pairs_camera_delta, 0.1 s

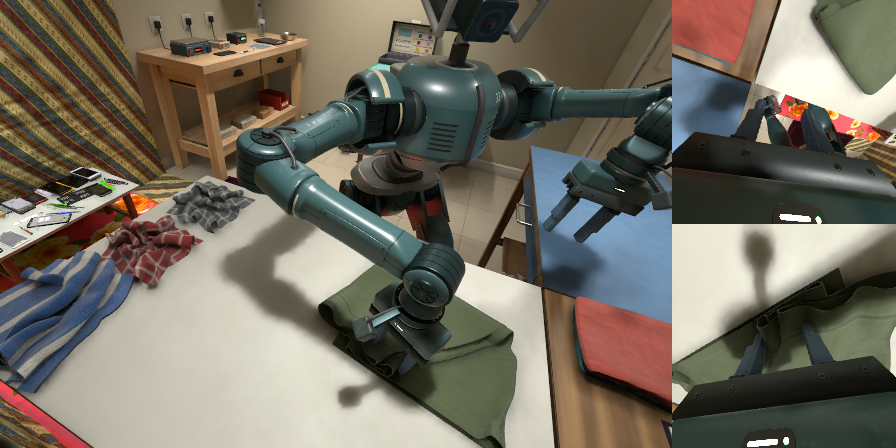R 94 214 531, -13 73 67, -63 -59 51, 50. L 424 10 584, -25 73 64, -94 -34 2, 50. Base. Camera 1275, 7 -78 -62

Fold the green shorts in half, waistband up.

R: position x=-2 y=-1 z=+2 rotation rx=+1.2 ry=-0.6 rz=+0.8 grip=-2 | L: position x=+0 y=+0 z=+0 | base forward=+0 left=+0 turn_left=+0.0
